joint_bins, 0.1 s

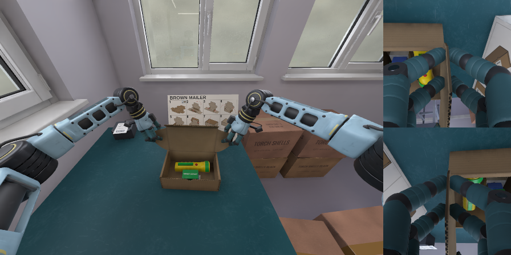R joints 102 30 -100 69 -66 75 38, 592 -108 166, 7 34 -94, -100 4 -6, 0, tips 19 -6 131, 19 9 131, -19 9 131, -19 -6 131. L joints 85 45 -72 77 -83 87 36, 580 214 167, 11 -34 -94, 99 10 8, 0, tips 19 8 131, 19 -8 131, -19 -9 131, -19 6 131. Torso joints 574. Base. Head 6 35. Camera 142 9 550, 81 8 -58, 10 -100 0

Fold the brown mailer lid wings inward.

132 130 123 134 129 125 142 0 128 128 128 128 128 128 128 128 128 128 128 128 128 131 127 134 127 127 143 0 128 127 128 128 129 128 128 130 127 128 127 128 128 128 128 128 128 128
